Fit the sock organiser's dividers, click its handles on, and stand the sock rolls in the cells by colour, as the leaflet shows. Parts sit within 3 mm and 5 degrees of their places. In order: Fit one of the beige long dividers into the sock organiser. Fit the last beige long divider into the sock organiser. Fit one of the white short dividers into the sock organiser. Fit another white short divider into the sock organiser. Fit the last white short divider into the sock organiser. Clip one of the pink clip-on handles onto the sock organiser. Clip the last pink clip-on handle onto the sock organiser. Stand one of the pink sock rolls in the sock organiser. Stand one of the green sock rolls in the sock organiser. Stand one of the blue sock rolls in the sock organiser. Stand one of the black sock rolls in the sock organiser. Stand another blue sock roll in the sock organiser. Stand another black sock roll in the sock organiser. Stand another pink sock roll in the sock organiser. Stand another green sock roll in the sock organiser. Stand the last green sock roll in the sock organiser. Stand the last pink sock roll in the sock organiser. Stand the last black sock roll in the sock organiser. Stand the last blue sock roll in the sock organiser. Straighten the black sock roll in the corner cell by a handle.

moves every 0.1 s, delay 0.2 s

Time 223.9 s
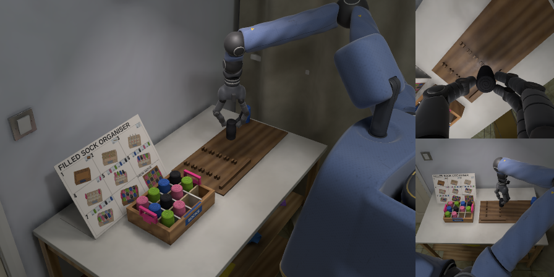C533 R527734644500600501599500511036t500470676i515530678m485529678e633618645

R475499449
R475499448
R475498449
R475499449
R475499450500500500500e464498489
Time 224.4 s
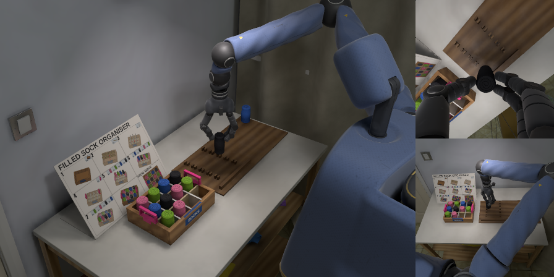C533 R514734618500600500599500511036t500471676i515530678m485529678e617616642

R476498449e462497486
R476498449e462500486
R475499449e462502485
R475499450
R476499449
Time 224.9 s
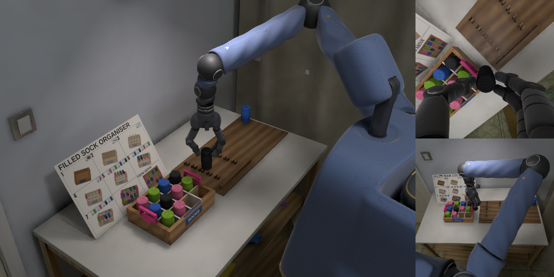C533 R501734592500600501599500511036t500471676i515530678m485529678e597615635

R476499450
R479501457
R483502465
R490503477e483502490
R495503488e491502495
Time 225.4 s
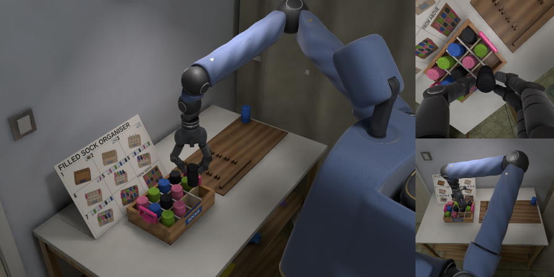C533 R489735568500600501599500511036t500471676i515529678m485529678e577615625

R498502495
hold
hold
hold
hold
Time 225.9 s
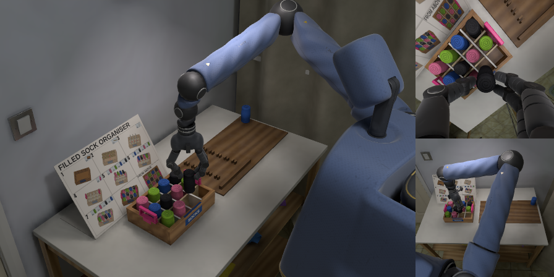C533 R487736564500600500599500511036t500471676i515529678m485529678e572616622

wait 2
R500506498
R501515498501500500500
R500524497
R500529498502500500500
R501533498
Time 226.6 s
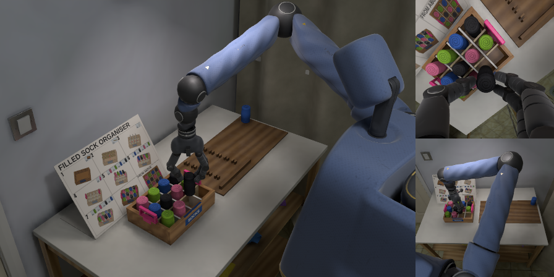C533 R487741563500600501599500511036t500471676i515529678m485529678e571618622

R501533498
R500530498500500501500
R500525499e495518503
R500517499e496511501
R500509499
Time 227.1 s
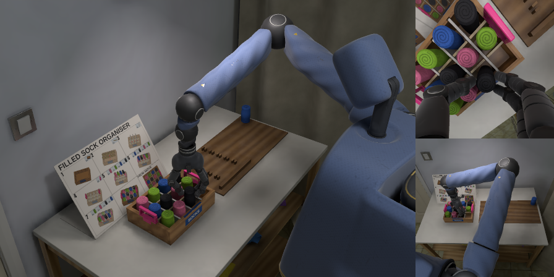C533 R487758563500600502599500511036t500471676i515529678m485529678e566629623

R500505499
R500504499
R500503499
hold
hold
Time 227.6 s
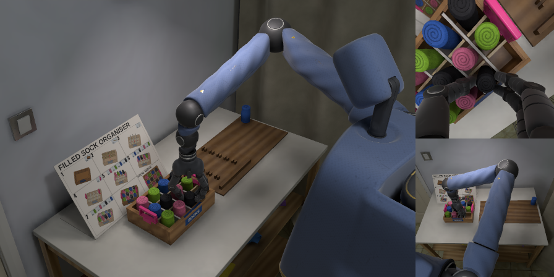C533 R487763563499600502599501511036t500471676i515529678m485529678e565632623

Rt500502500i500498500
Rt500501500i500499500m500499500
Rt500499500i500501500m500501500
Rt500498500i500502500m500502500
Rt500496500i500504500m500504500
Rt500495500i500505500m500505500
R500499498t500492500i500507500m500507500
Ri500505500
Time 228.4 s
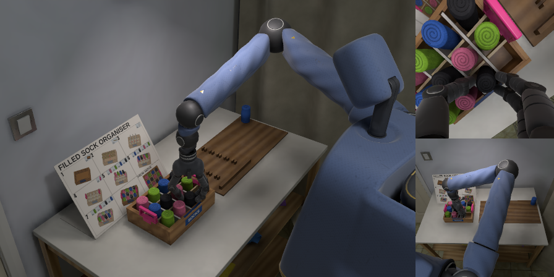C533 R487763563499600502599501511040t500468677i515532678m485531678e565633623

hold
hold
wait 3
R500496499
R500492499
R500485499
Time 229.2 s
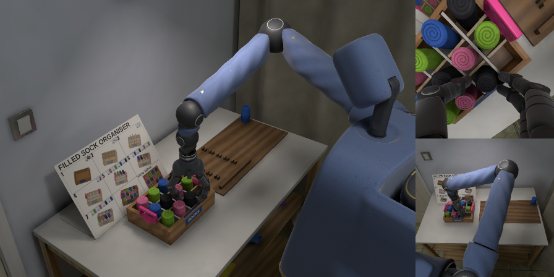C533 R487763563499600502599501511055t500461677i515538678m485537678e565633623

R501479501
R505475511
R510476524
R515483538
R519491548e538492520
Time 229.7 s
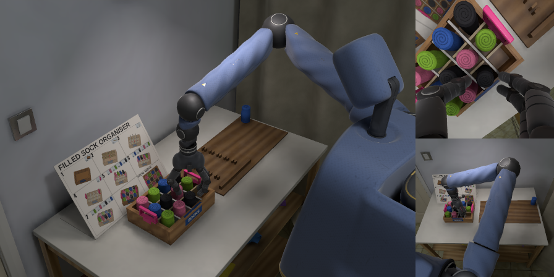C533 R488755565499600502599501511055t500461677i515538678m485537678e568628624

R521497553500501499500
R521498553
R521498553500501500500
R521499553500501500500
R521499553500502500500e536502515
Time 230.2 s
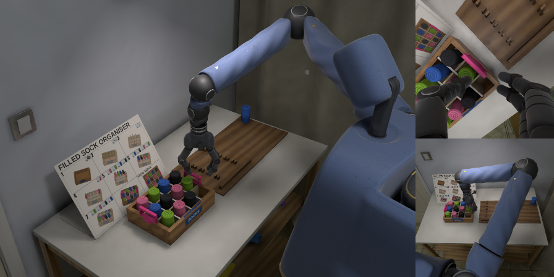C533 R498751590500600501599500510055t500461677i515538678m485537678e588624634

R521499553e534499512
R521498553e534502512
R521499553501501500500e532504511
R521499553
R522498553501501499500
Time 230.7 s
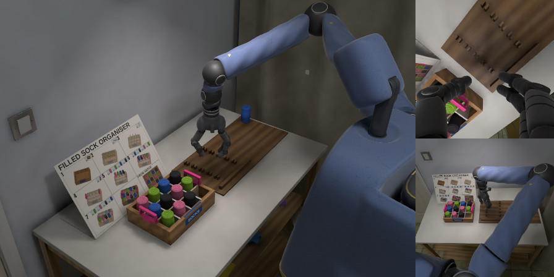C533 R509751619499600501600501508055t500461677i515538678m485537678e608624642

R521498552500501499500
R521498553500502500500
R521499554e521503505
R521498553501501500500
R520498553501501500500
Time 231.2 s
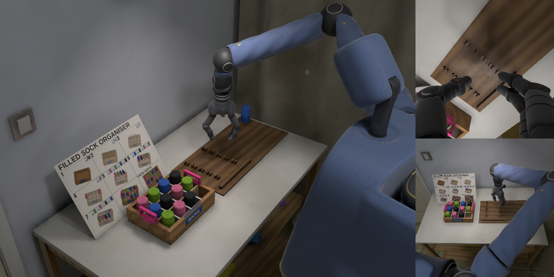C533 R520751647500600500600500506055t500461677i515538678m485537678e623627646

R521499552
R522499553501501500500
R521498553501501500500e505505502
R521498553e501504501
R521498553501501500500
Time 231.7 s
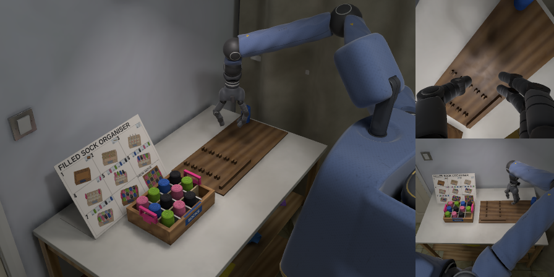C533 R531751676500600500600500505055t500461677i515538678m485537678e631628648

R521498553501502500500
R521499553
R521500553
R520501552501501500500e486522505
R518505545e485525505
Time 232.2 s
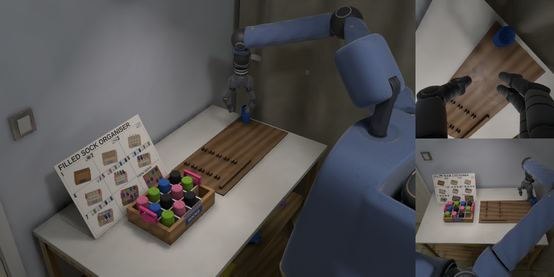C533 R543751705500600499600500502055t500461677i515538678m485537678e632631649

R515509535
R508509521
R503507508
R501504500
hold
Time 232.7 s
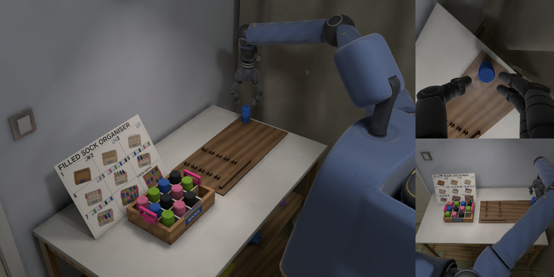C533 R551754727499600499600501501055t500461677i515538678m485537678e627639650

hold
hold
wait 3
R500497498
hold
hold
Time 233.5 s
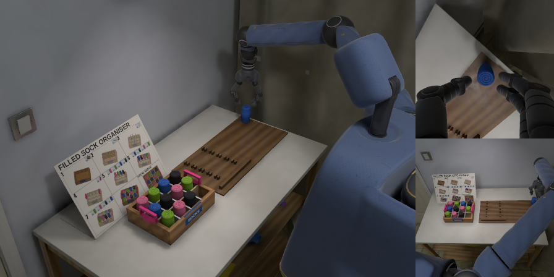C533 R551756727500600500600500501055t500461677i515538678m485537678e627639651

hold
R500504498
R500509497
R501514497
R500513498t500504500i500496500m500497500
R500510498t500505500i500495500m500496500
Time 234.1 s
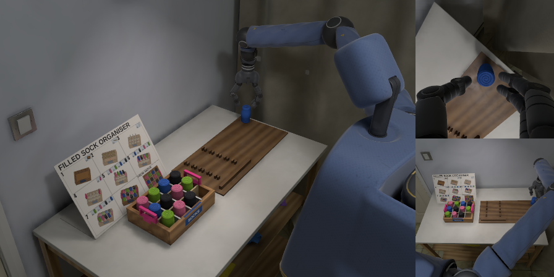C533 R551758727500600500600500501055t500461677i515538678m485537678e627641651

R500505498t500505500i500495500
R500501498t500505500i500495500m500496500
R500499499t500505500i500495500m500496500
Rt500505500i500495500m500496500
R500499498t500501500i500501500m500496501
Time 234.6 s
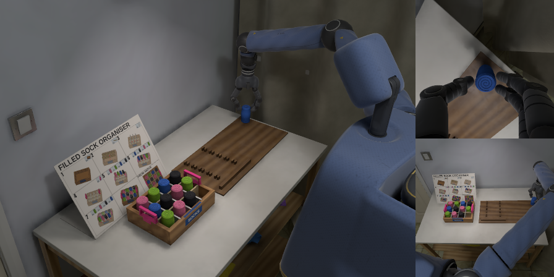C533 R551763727500600500600500501043t500467677i515532678m485533678e627643651

Rt500499500i500501500m500496501
Rm500495500
R500497499t500504499i500497499m500499499
R500489498t500507498i500495499m500499499
R499478497t500505499i500497500m500501500
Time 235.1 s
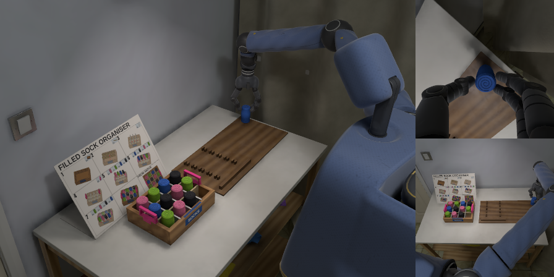C533 R551763727500600500600500501040t500468677i515532678m485528678e627643651

R497464491m500499500
R494456483500500499500m500498499
R491455472500499499500i500496499m500497499
R487461463t500503499
R485470456500499500500t500504499i500496499
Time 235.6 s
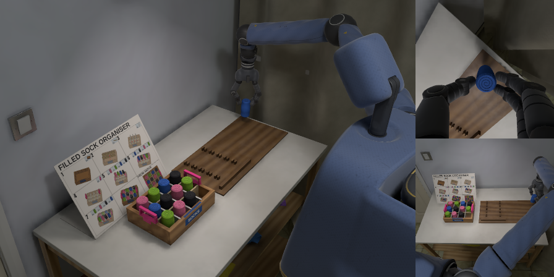C533 R549748722500600500600500502038t500470676i515531678m485529678e631633650

R483477452499499500500m500497499
R482483449499498499500e502488496
R481488447e498491497
R480492446499499500500e497494498
R481495446499499500500
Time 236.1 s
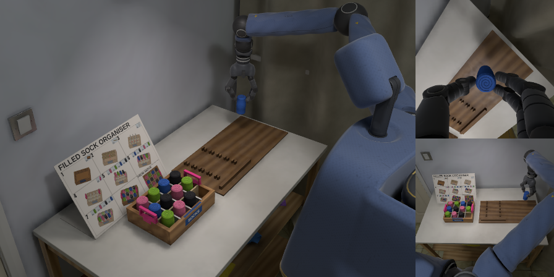C533 R542736702500600501600500504037t500470676i515530678m485529678e635626648

R481497446499498500500
R481498446
R480499446499498500500
R480499446e486498498
R481499446499499500500
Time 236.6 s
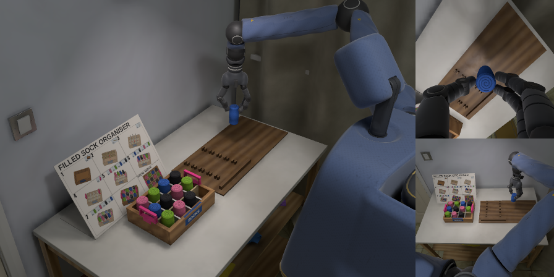C533 R531734672500600501600500506036t500471676i515530678m485529677e634622646

R481498447499499500500
R481499446499498500500e479491494
R481499447e475482489
R481498447499498500500e475487490
R481498446e475496493
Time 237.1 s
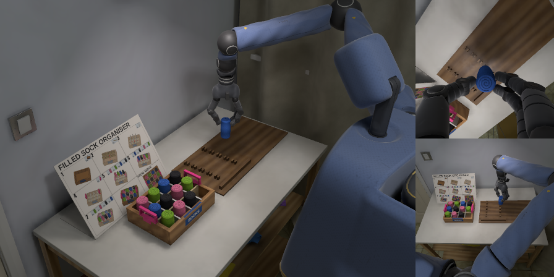C533 R522734647500600501600500509036t500471676i515530678m485529677e627619644

R481499447499499500500
R481499447499498500500
R481499447
R481498446500499500500
R481499446500499500500e468499489
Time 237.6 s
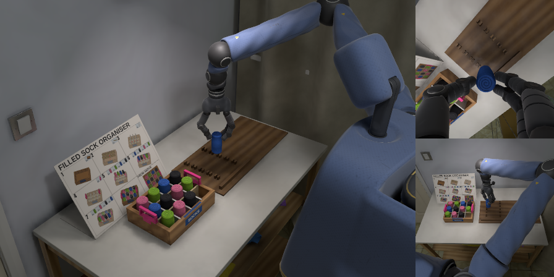C533 R512734620500600500599500512036t500471676i515530678m485529677e613614640

R481499447500498500500e468498488
R481499447e467500487
R481499449499499500500e468501487
R484500455
R487502464
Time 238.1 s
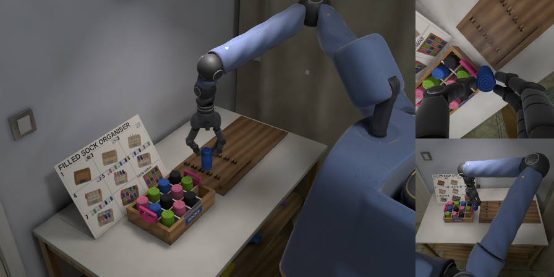C533 R501735589500600501599499514036t500471676i515530678m485529677e592613631

R492504476
R496503487
R499502494
hold
hold
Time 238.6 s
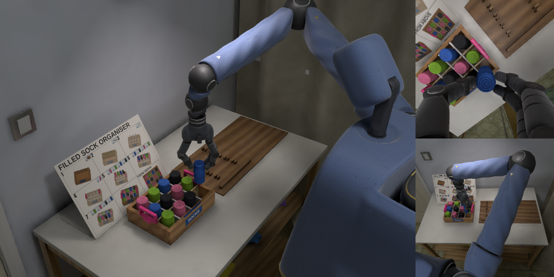C533 R496736576501600500599499514036t500471676i515530678m485529677e584614628

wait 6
R500499499
hold
hold
R500499499
hold
R501500499
R501506498501500500500
R500514497
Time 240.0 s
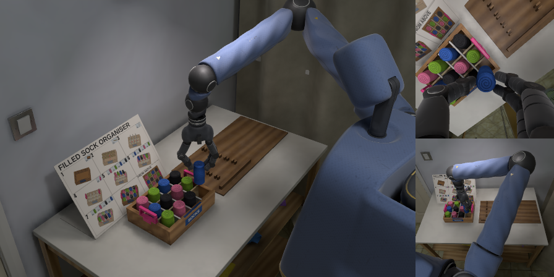C533 R496737576500600500599500515036t500471676i515530678m485529677e584614628

R500523497502500500500
R500529498503500501500e489516501
R500533497e488519501
R500533498e490521503
R501530499
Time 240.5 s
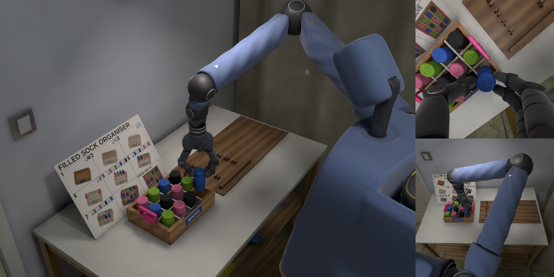C533 R496746576500600502599499515036t500471676i515530678m485528677e580619628

R501525499
R500516498
R500509498
R500505498
R500505499
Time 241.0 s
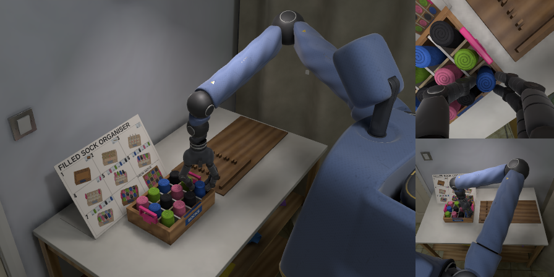C533 R496761576500600503599500515036t500471676i515530678m485528677e576628629

hold
R500500499
hold
hold
R500500499t500501500i500498499m500499500
Rt500499500i500500501m500500501
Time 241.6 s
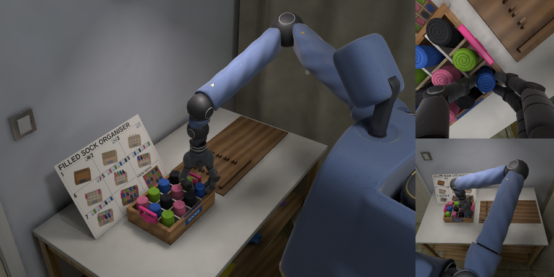C533 R496763576500600503599500515035t500471676i515529678m485528677e576630630

Rt500498500i500502500m500502500
Rt500497500i500503500m500503500
Rt500496500i500504500m500504500
Rt500492500i500507500m500508500
Rm500506500
hold
Rm500502500
hold
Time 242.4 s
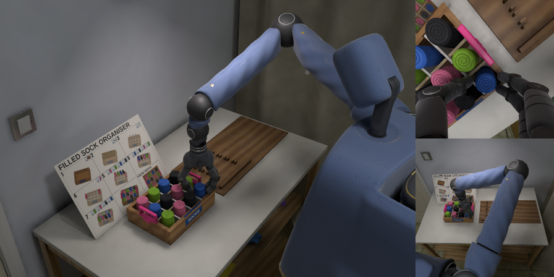C533 R496763576500600503599500515051t500462676i515537678m485536678e576630630

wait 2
R500498499
R500495499
R500489498
R500482498
R500473498t500491500i500508500m500509500
R500465499t500487500i500512500m500513500e508478496
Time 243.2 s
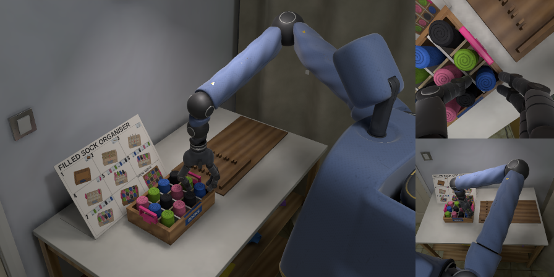C533 R496760576500600503599500515054t500461676i515538678m485538678e576629630

R500459499i500511500e510472494
R500453499e512472494
R499453499
R499459499
R499470499
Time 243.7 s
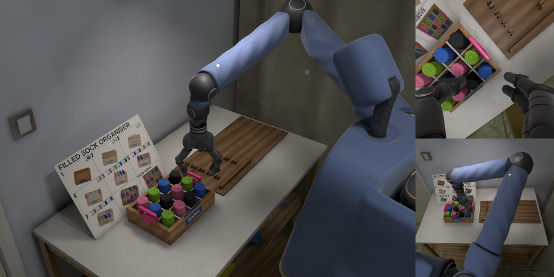C533 R496738576499600503599500515079t500448676i515550678m485550678e583614627

R500482499
R500491498
hold
hold
hold
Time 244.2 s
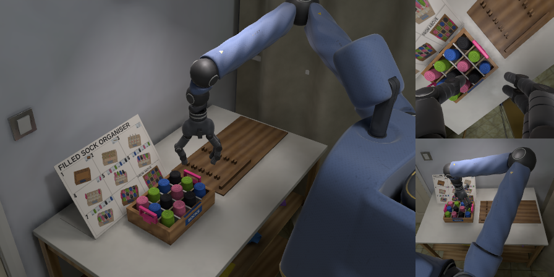C533 R496729576499600503599500515079t500448676i515550678m485550678e585609626

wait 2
R492498505500497500500t500509500i500492500m500492500
R485498510500493500500t500512500i500488500m500488500
R482499512500488499500t500512500i500488500m500488500
R484500510500484499500t500502500i500499500m500499500e492497494
R485499510500481500500t500504500i500497500m500497500
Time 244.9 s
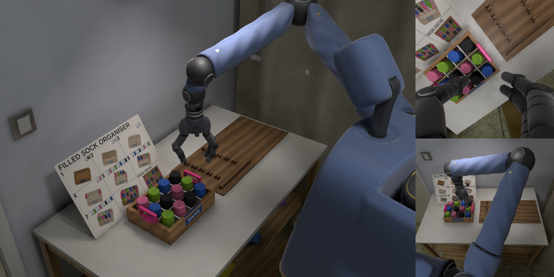C533 R491729579500600503597499524059t500459676i515540678m485540678e583609625

R486498509500481501500t500500501i500499500m500500501
R486498510500481500500t500504500i500496500m500497500
R486499510500481500500t500502500i500497500m500497500
R485500509500481500500t500503499
R486502509500481500500t500504499i500497499m500497499
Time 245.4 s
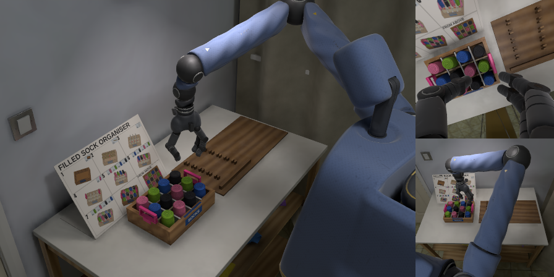C533 R485729585500600502585499553054t500462677i515538678m485538678e580607622

R487504509500481500500t500501500i500499500m500499500
R487506508500481501500m500499500
R488509507500481501500t500498501
R490511506500481500500e490503495
R492513505500482500500e490503495
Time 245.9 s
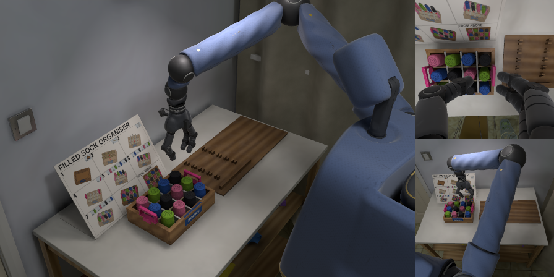C533 R477732590499600501562499579049t500464676i515536678m485536678e576607620

R493513505500482500500
R494515504500481500500
R495515503500481500500
R496516502500481500500
R497516501499481500500
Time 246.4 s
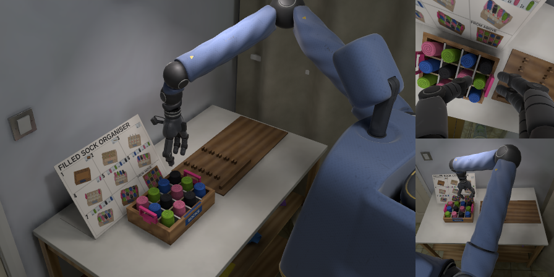C533 R473740593500600501531499595050t500463677i515536678m485536678e572608617

R498517500499481500500
R498517500500482500500
R498517499500484501500
R499517499500487501500
R500514500500493500500
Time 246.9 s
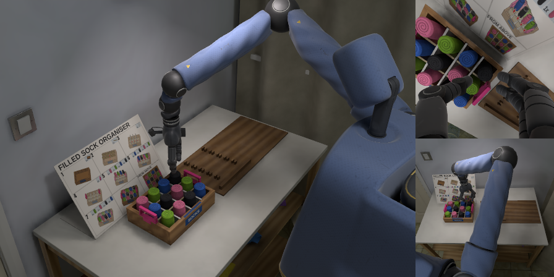C533 R472749594501600500498500600050t500463677i515536678m485536678e567611616

R500509499500497500500
R500504498
hold
R500499499
hold
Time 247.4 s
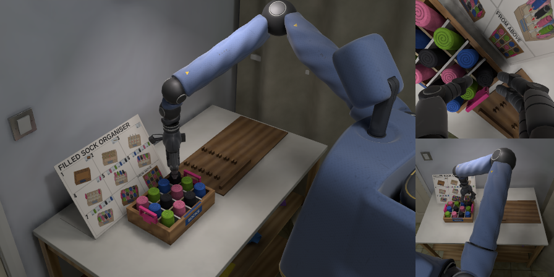C533 R472755594500600500488500599050t500463677i515536678m485536678e566614616

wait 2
R502504498
R503510498
R502514499
R501514499t500505500i500496500m500496500
R500510499i500495500
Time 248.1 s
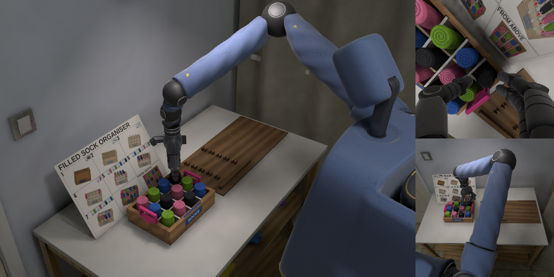C533 R472758594500600500488500599050t500463677i515536678m485536678e565616616

R500505498t500506500i500495500m500496500
R500501498t500506500i500495500m500496500
R500501498t500502500i500495500m500496501
Rt500500499i500500499m500496501
R500500499t500504499i500498500m500499500
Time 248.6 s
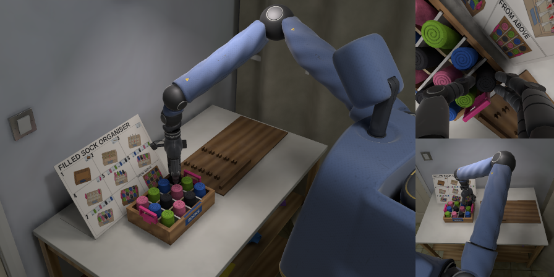C533 R472762594500600500488500599039t500469677i515531678m485531678e564619617

Rt500508498i500497499m500499499
Rt500510498i500494499m500497498
R500498499m500495499
R500492499t500506499m500496499
R500483499t500505499
R500475498t500504499i500495499
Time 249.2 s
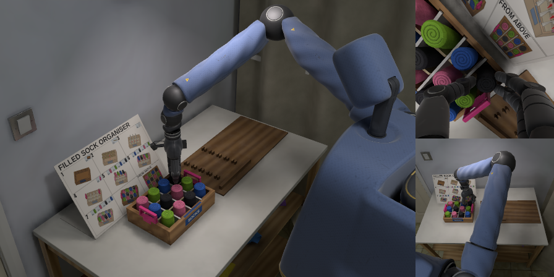C533 R472762594500600500488500599036t500471676i515530678m485530678e564619617

R500472498i500496499m500497499
R500472499
R500475499t500503499m500498499
R500482499
R499489499e500494496
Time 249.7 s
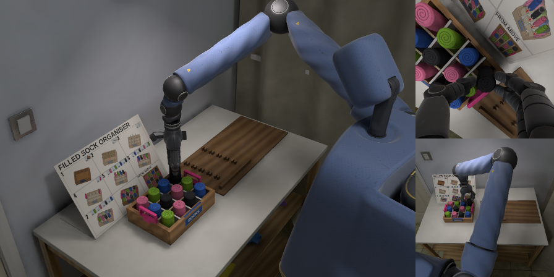C533 R473751594500600500488500599036t500471677i515530678m485529678e567612616

R500495498i500497499
R500497498
hold
hold
hold
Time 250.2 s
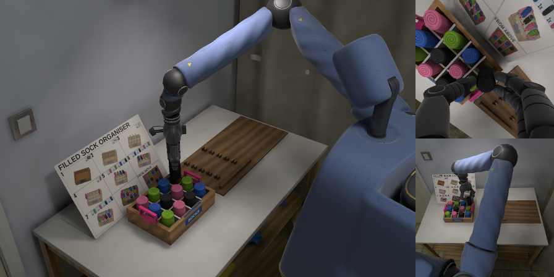C533 R472746594500600500488500599036t500471677i515529678m485529677e569608615

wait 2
R499505497501500502500
R499513497501500503500
R499521497
R499526497500500501500
R499526497500500501500
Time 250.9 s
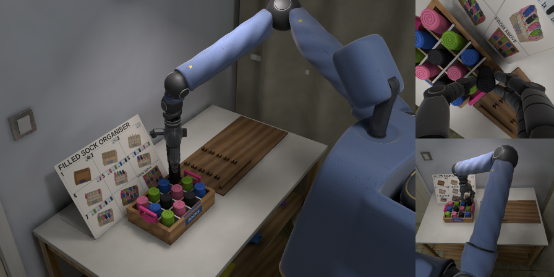C533 R472750594498600501488499599035t500471676i515529678m485529677e569610616

R500521498
R501514499
R501508499
R500505499
R500504499
